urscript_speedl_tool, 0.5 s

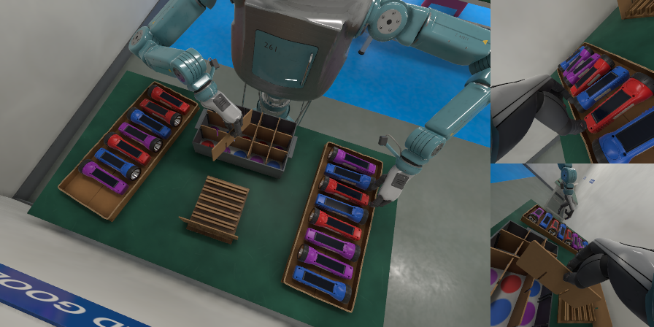R -9 664 383, 11 99 -10, 76 -15 -63, 0, tips 15 41 124, 21 54 125, 4 54 125. L 448 757 205, -1 100 0, 36 0 93, 27, tips 15 -18 124, 15 -76 125, 6 -44 74. Base. Camera 1642, 4 93 38, 100 -5 0

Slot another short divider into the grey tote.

speedl(in_tool([0.102, -0.046, -0.005, 0.01, 0.08, -0.61]), a=5) # right
rq_move(255) # right
set_thumb([0.000, 0.000, 0.000]) # right
set_index([0.000, 0.000, 0.000]) # right
set_middle([0.000, 0.000, 0.000]) # right
speedl(in_tool([0.000, 0.000, 0.000, 0.00, 0.00, 0.00]), a=5) # left
rq_move(182) # left
set_thumb([0.000, 0.000, 0.000]) # left
set_index([0.000, 0.000, 0.000]) # left
set_middle([0.000, 0.000, 0.000]) # left
set_base([0.000, 0.000, 0.000])
